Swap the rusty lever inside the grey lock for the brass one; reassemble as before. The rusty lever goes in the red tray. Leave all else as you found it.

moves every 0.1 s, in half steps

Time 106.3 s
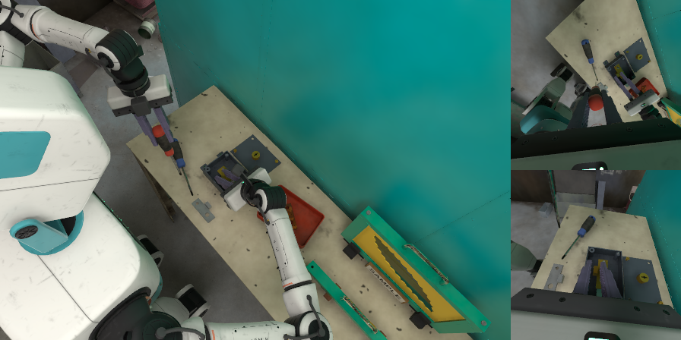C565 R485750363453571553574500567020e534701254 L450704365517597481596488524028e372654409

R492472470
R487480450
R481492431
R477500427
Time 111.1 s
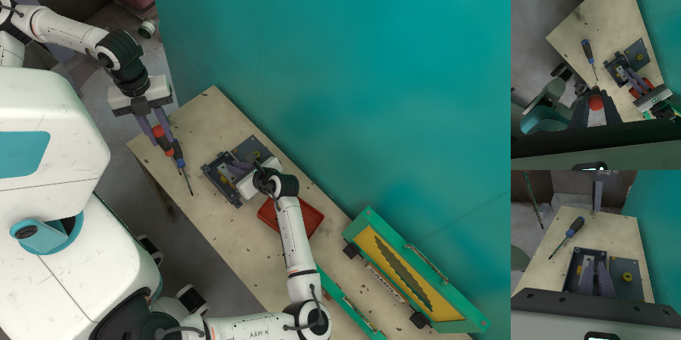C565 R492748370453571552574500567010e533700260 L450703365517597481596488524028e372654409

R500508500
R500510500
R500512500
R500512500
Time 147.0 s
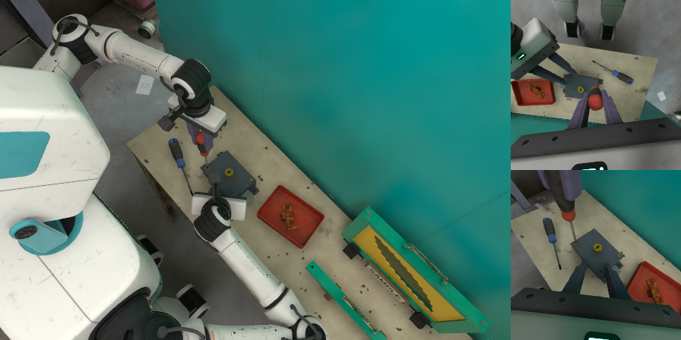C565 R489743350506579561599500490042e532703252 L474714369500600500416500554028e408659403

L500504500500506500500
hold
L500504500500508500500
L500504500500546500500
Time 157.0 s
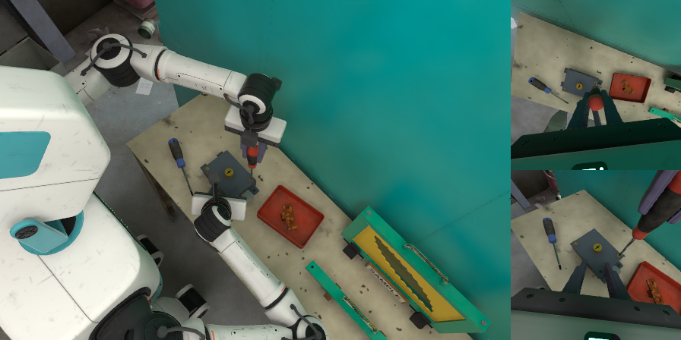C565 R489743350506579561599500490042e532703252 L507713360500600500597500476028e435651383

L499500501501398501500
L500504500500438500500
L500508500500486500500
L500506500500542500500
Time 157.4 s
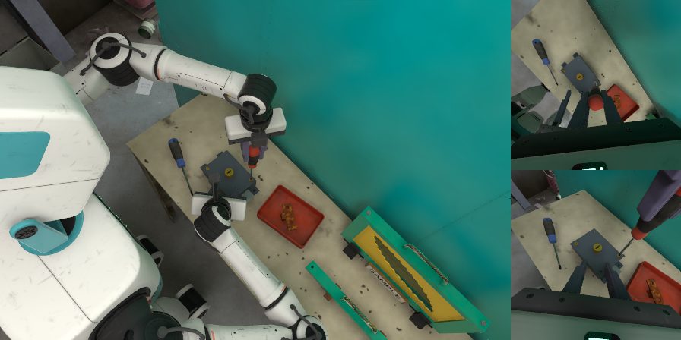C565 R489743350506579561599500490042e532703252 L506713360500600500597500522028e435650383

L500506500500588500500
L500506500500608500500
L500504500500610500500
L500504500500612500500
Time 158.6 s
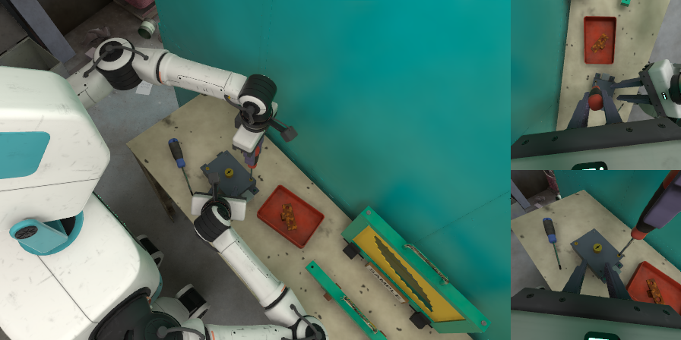C565 R489743350506579561599500490042e532703252 L507714360500600500445500417028e435654383

L500504500500612500500
L500504500500612500500
L500504500500610500500
L500504500500610500500
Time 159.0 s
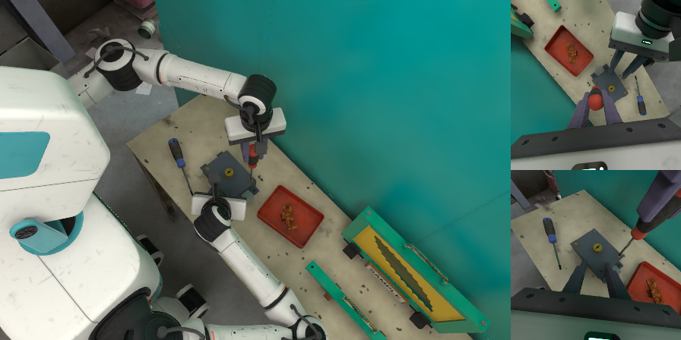C565 R489743350506579561599500490042e532703252 L506714360500600500401500484028e435655383

L500504500500612500500
L500504500501612501500
L500504500501612501500
L500504500499612501500
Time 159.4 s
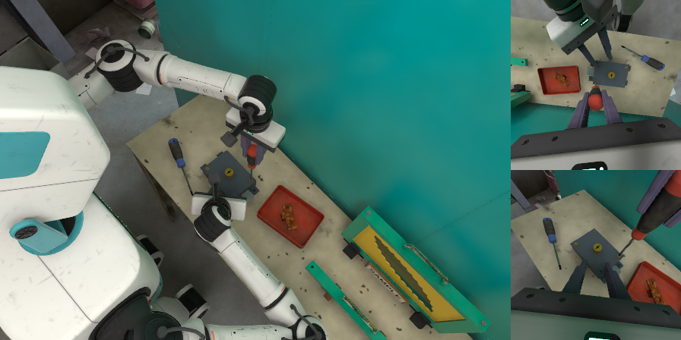C565 R489743350506579561599500490042e532703252 L507714360500600500421500562028e435656383

L499504501499612501500
L500504500500612500500
L500504500500604500500
L500504500501566501500
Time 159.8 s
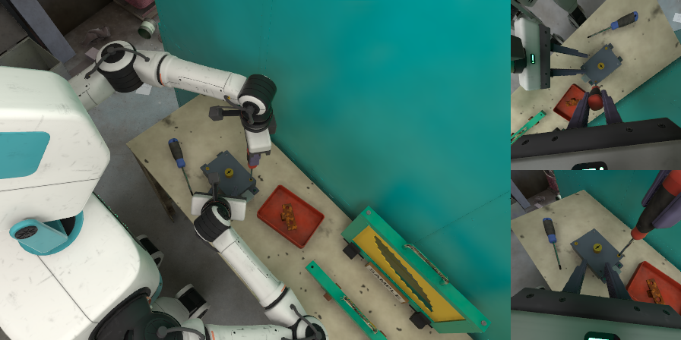C565 R489743350506579561599500490042e532703252 L506714360500600500490500600028e435656383

hold
L500504500500506500500
hold
hold
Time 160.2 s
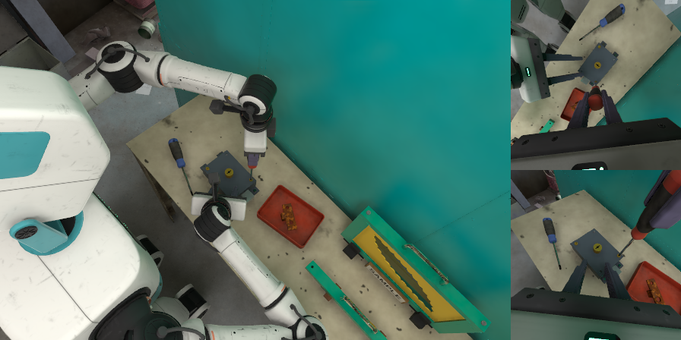C565 R489743350506579561599500490042e532703252 L506714360500600500501500600028e436656383

L500500500500492500500
L500496500500478500500
L500496500500446500500
L500496500500412500500
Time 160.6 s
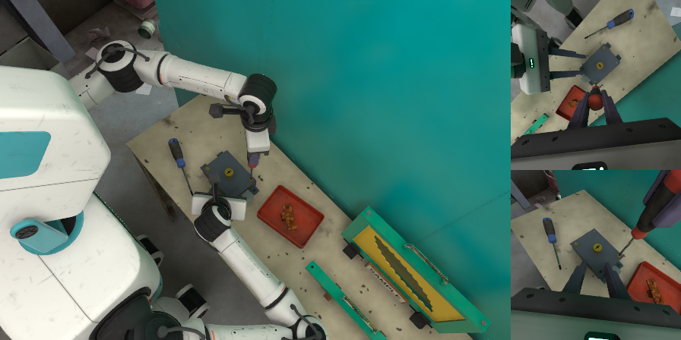C565 R489743350506579561599500490042e532703252 L507713360500600500488500599028e435656383

L500498500500396500500
L500500500500392500500
L500500500500392500500
L500500500500392500500
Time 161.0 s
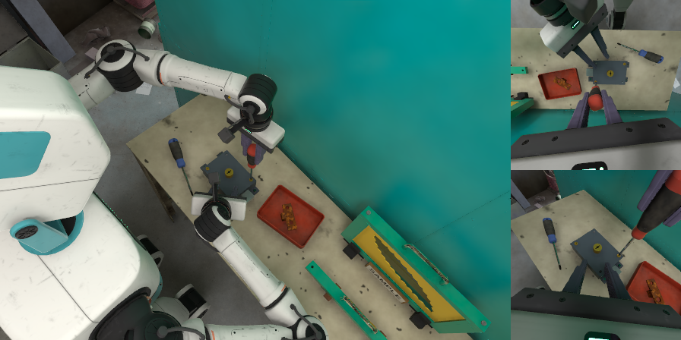C565 R489743350506579561599500490042e532703252 L506713361500600500416500554028e435655383

L500500500500392500500
L500500500500392500500
L500498500500392500500
L500498500500392500500
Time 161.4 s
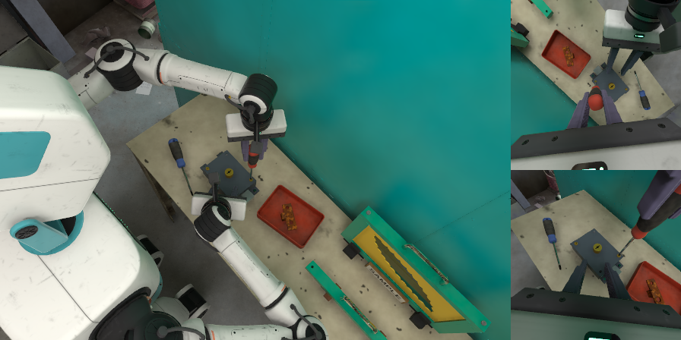C565 R489743350506579561599500490042e532703252 L506713361500600500403500476028e436654383

L500500500500392500500
L500500500500392500500
L500500500501392499500
L500500500501392499500
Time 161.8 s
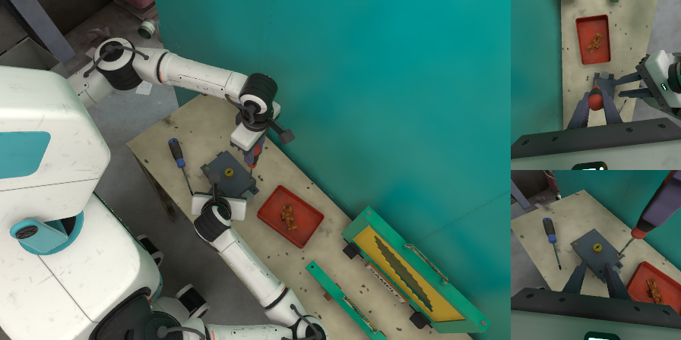C565 R489743350506579561599500490042e532703252 L506713361499600500443500418028e435654383

L500500500500392500500
L500500500500392500500
L500500500500392500500
L499500499500392500500
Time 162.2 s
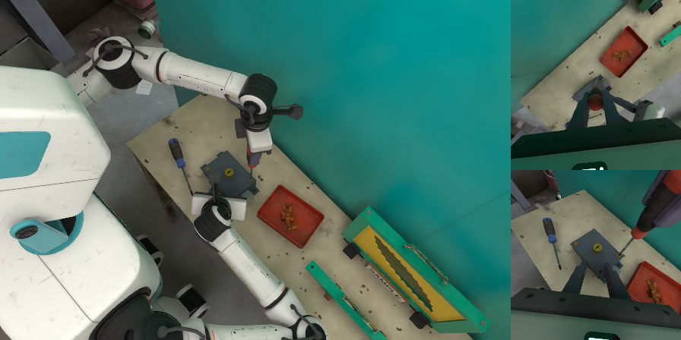C565 R489743350506579561599500490042e532703252 L507713360500600500530500405028e435653383

L500500500500390500500
L500500500500392500500
L500498500500392500500
L500498500500392500500
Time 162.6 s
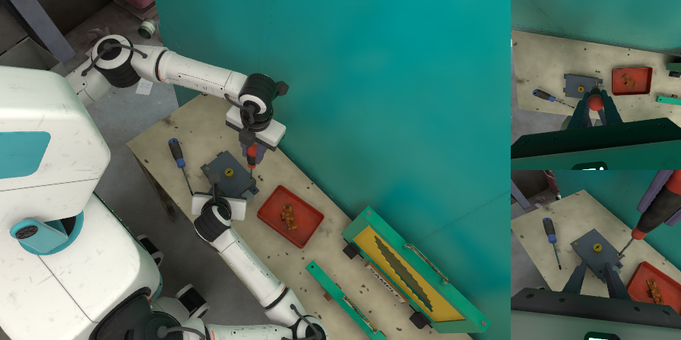C565 R489743350506579561599500490042e532703252 L506713360500600500590500457028e435651383

L500500500500392500500
L500500500501400501500
L500504500501436501500
L499508499500484500500
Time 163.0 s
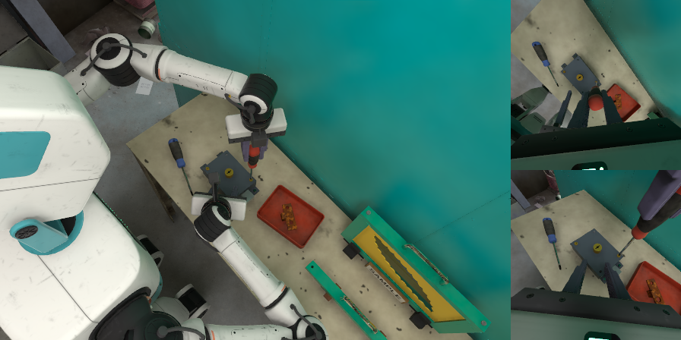C565 R489743350506579561599500490042e532703252 L507713361500600500598500520028e435650382

L499508499500542500500
L500506500500588500500
L500504500499608501500
L500504500500612500500
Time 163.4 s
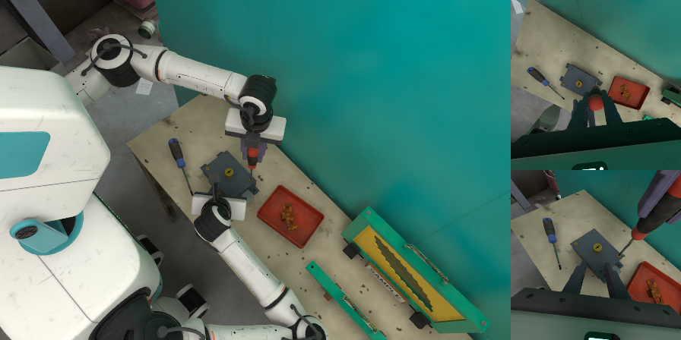C565 R489743350506579561599500490042e532703252 L506714360500600500598500482028e435651383

L500504500500612500500
L500504500500612500500
L500504500499612501500
L500504500499612501500
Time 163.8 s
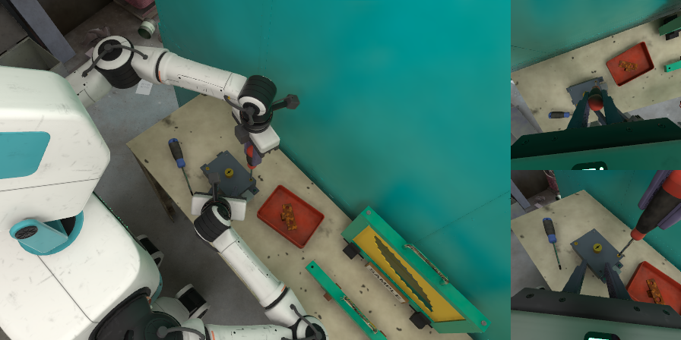C565 R489743350506579561599500490042e532703252 L507714360500600500544500410028e435653383

L500504500500612500500
L500504500500612500500
L500504500499612501500
L501504501499612501500
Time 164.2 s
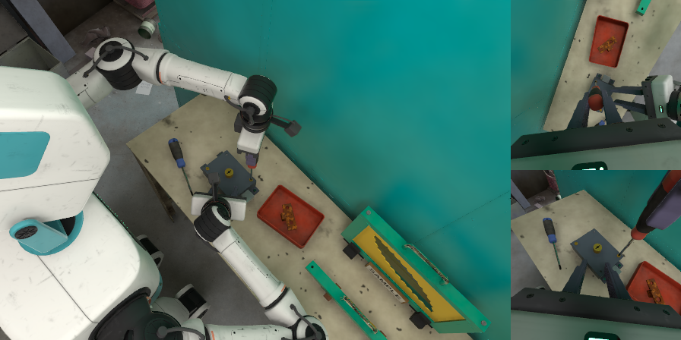C565 R489743350506579561599500490042e532703252 L507714360500600500473500404028e435654383

L500504500500612500500
L500504500500612500500
L500504500500612500500
L500504500500610500500
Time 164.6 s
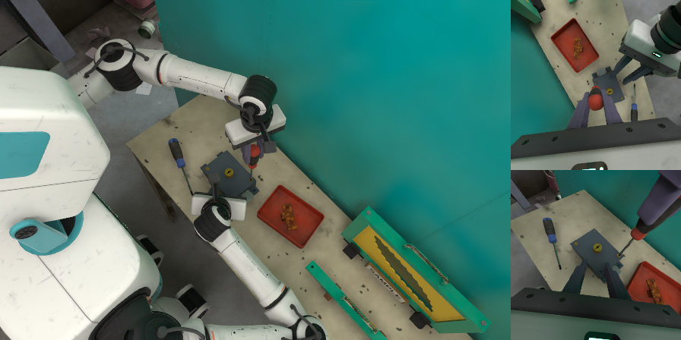C565 R489743350506579561599500490042e532703252 L507714360500600500407500464028e435655383

L500504500500612500500
L500504500499612501500
L500504500499612501500
L500504500500612500500
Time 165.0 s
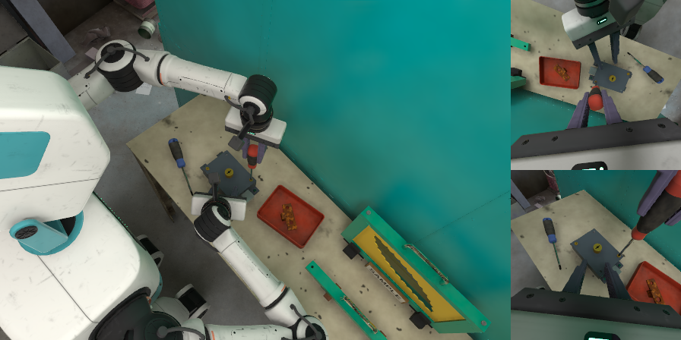C565 R489743350506579561599500490042e532703252 L507714360500600500410500544028e435656383

L500504500500612500500
L500504500500612500500
L500504500500612500500
L500504500500604500500
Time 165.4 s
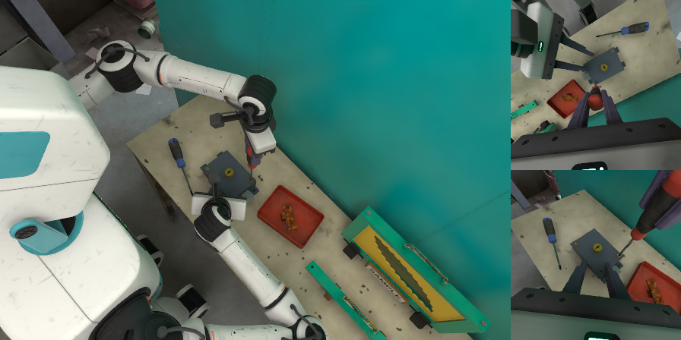C565 R489743350506579561599500490042e532703252 L506714360500600500463500593028e435656383

L500504500500566500500
hold
hold
hold
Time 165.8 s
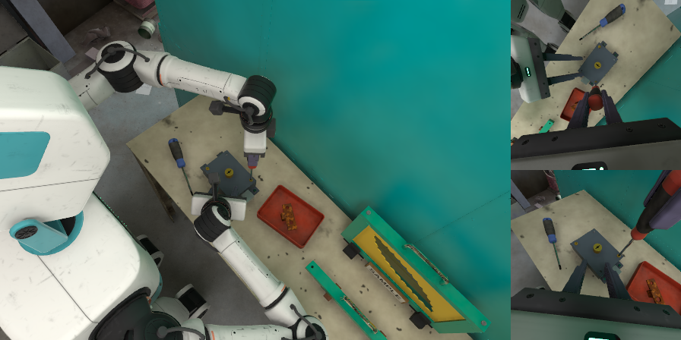C565 R489743350506579561599500490042e532703252 L506714360500600500501500600028e435656383

L501500501499494501500
L501496501499480501500
L500496500500444500500
L499496499501410499500
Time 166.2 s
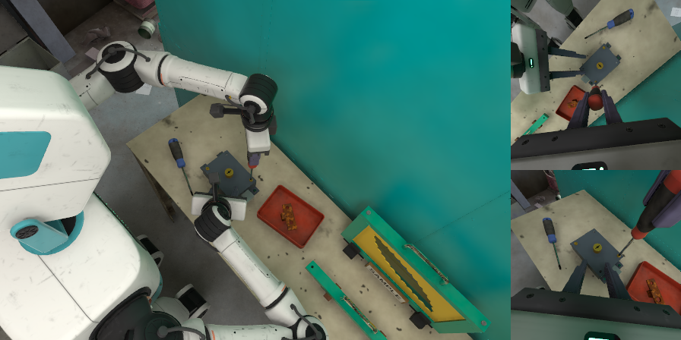C565 R489743350506579561599500490042e532703252 L507713360500600500480500598028e436656383

L500498500500396500500
L500500500500394500500
L500500500500392500500
L500498500500392500500
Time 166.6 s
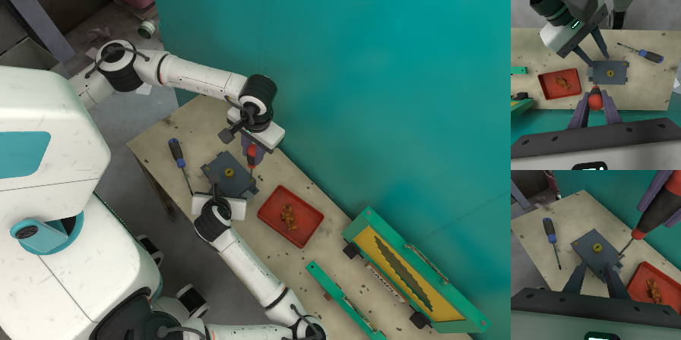C565 R489743350506579561599500490042e532703252 L507713360500600500416500554028e436655383

L500498500500392500500
L500500500500392500500
L500500500500392500500
L500500500499392499500
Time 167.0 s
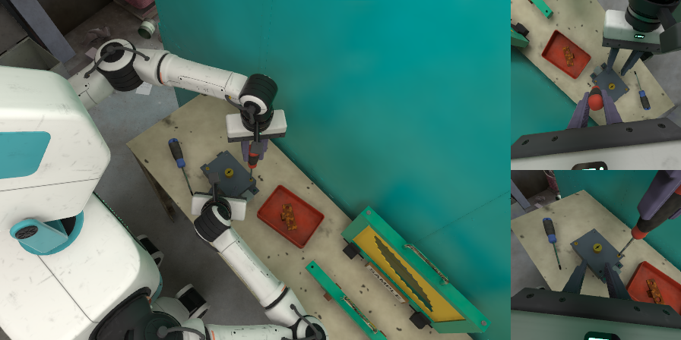C565 R489743350506579561599500490042e532703252 L507713361499600500403499476028e436654383

L500500500500392500500
L500500500500392500500
L500500500501392499500
L500500500501392499500
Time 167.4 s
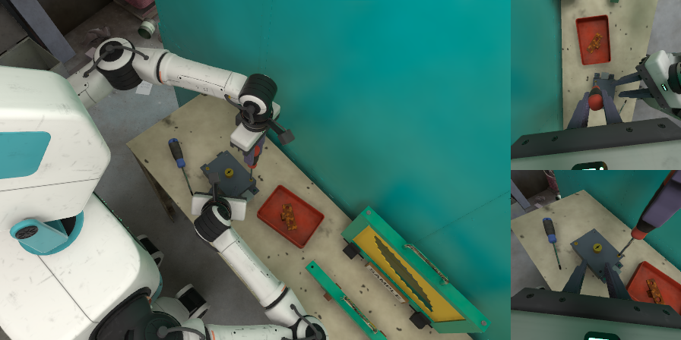C565 R489743350506579561599500490042e532703252 L507713360500600500451500413028e435654383

L500500500500392500500
L500500500500392500500
L500500500500392500500
L500498500500392500500
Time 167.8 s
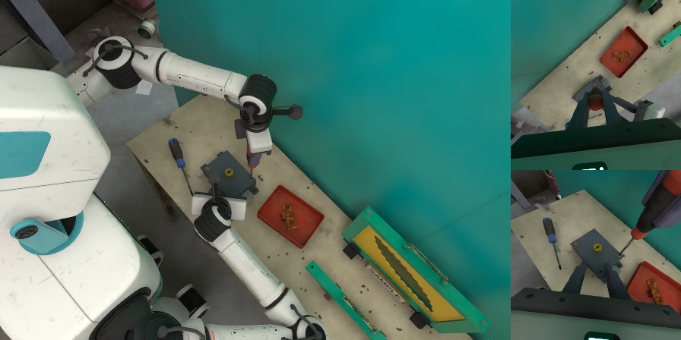C565 R489743350506579561599500490042e532703252 L507713360500600500530500405028e435653383

L500498500500390500500
L500500500500392500500
L500500500500392500500
L500500500500392500500
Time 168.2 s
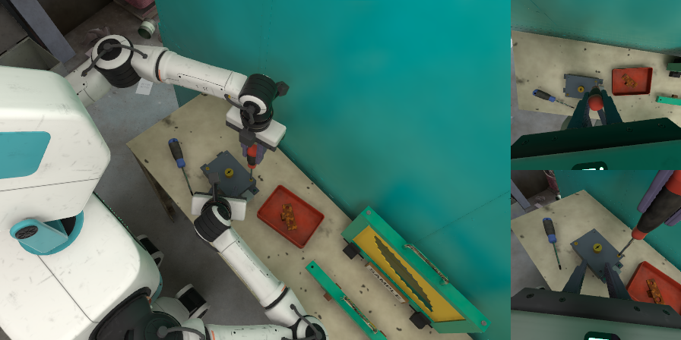C565 R489743350506579561599500490042e532703252 L507713360500600500585500448028e435651383

L500500500500392500500
L500500500500400500500
L500504500500436500500
L500508500500484500500
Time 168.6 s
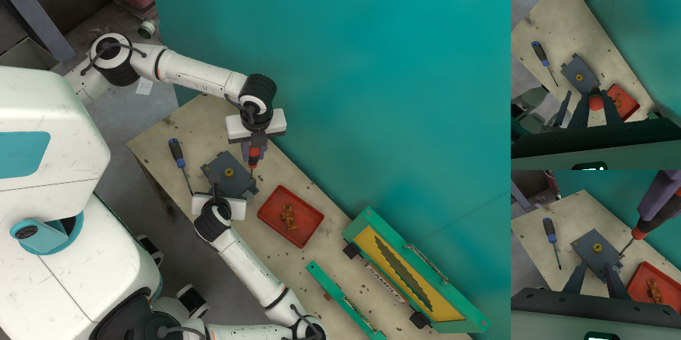C565 R489743350506579561599500490042e532703252 L507713360500600500598500521028e435650382

L500506500500542500500
L500506500500588500500
L500504500500608500500
L500504500500612500500
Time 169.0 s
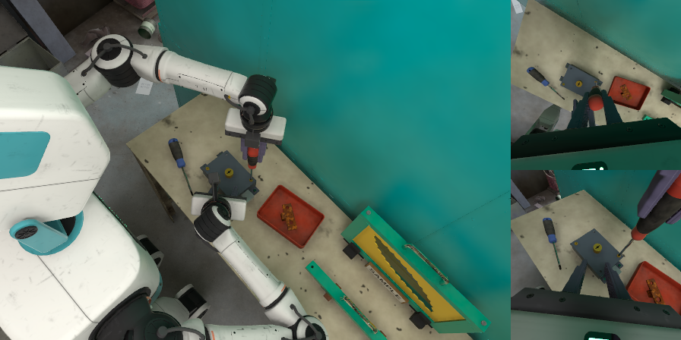C565 R489743350506579561599500490042e532703252 L507714360500600500596500472028e435651383

L500504500500612500500
L500504500500612500500
L500504500500612500500
L500504500500612500500
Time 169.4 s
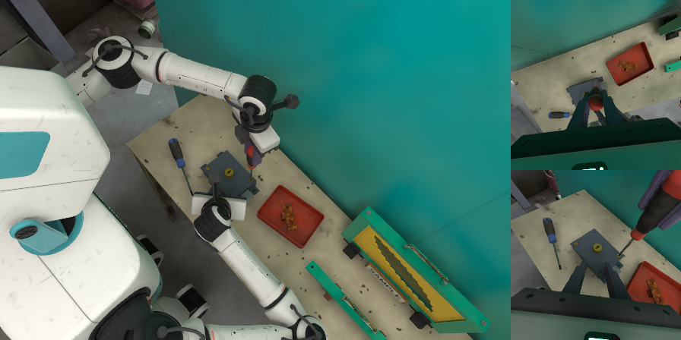C565 R489743350506579561599500490042e532703252 L507714360500600500553500415028e435653383

L500504500500612500500
L500504500500612500500
L500504500499612501500
L501504501499612501500
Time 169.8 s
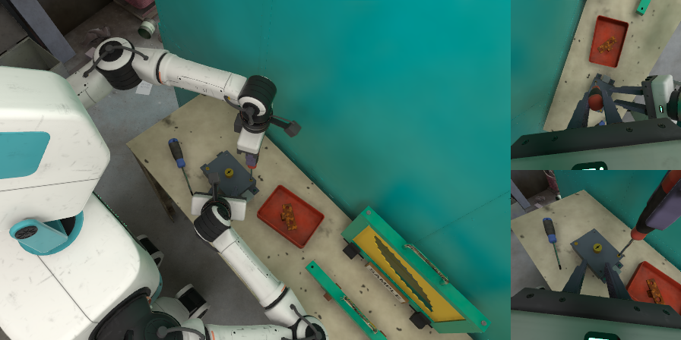C565 R489743350506579561599500490042e532703252 L506714360500600500473500404028e435654383

L500504500500612500500
L500504500500612500500
L500504500500612500500
L500504500500612500500
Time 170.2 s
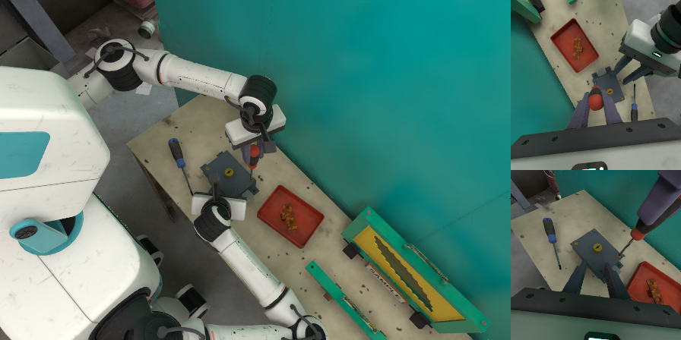C565 R489743350506579561599500490042e532703252 L507714360500600500406500465028e435655383

L500504500500612500500
L500504500500612500500
L500504500500612500500
L501504501499612501500
